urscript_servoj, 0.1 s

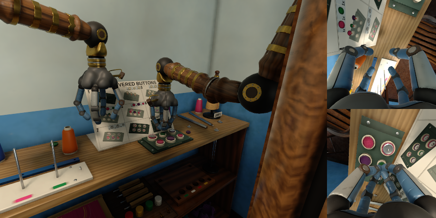R joints -52 12 41 93 -8 -101 27, 586 -89 69, 0 -1 -100, 96 -29 0, 0, tips 0 -10 179, 13 0 180, 0 9 178, -14 0 180. L joints 55 65 -112 112 -121 81 -45, 552 200 171, 0 -1 -100, -32 -95 1, 70, tips 0 45 179, 45 0 179, 0 -45 179, -45 0 179. Torso joints 615. Base. Camera -100 281 392, 84 -45 -29, -46 -89 4
servoj([-0.8994, 0.2029, 0.7150, 1.6193, -0.1438, -1.7701, 0.4632]) # right
rq_move(255) # right
set_thumb([0.000, -0.010, 0.179]) # right
set_index([0.013, 0.000, 0.180]) # right
set_middle([0.000, 0.009, 0.178]) # right
set_ring([-0.014, 0.000, 0.180]) # right
servoj([0.9624, 1.1392, -1.9529, 1.9533, -2.1202, 1.4079, -0.7778]) # left
rq_move(164) # left
set_thumb([0.000, 0.045, 0.179]) # left
set_index([0.045, 0.000, 0.179]) # left
set_middle([0.000, -0.045, 0.179]) # left
set_ring([-0.045, 0.000, 0.179]) # left
set_torso([0.615])
set_base([0.000, 0.000, 0.0000])

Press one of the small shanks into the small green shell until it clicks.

servoj([-0.8962, 0.1991, 0.7157, 1.6019, -0.1341, -1.7501, 0.4633]) # right
set_thumb([0.000, -0.007, 0.177]) # right
set_index([0.002, 0.000, 0.174]) # right
set_middle([0.000, 0.004, 0.176]) # right
set_ring([-0.003, 0.000, 0.174]) # right
servoj([0.9622, 1.1392, -1.9538, 1.9539, -2.1207, 1.4093, -0.7765]) # left
set_thumb([0.000, 0.044, 0.179]) # left
set_base([0.000, 0.000, 0.0006])
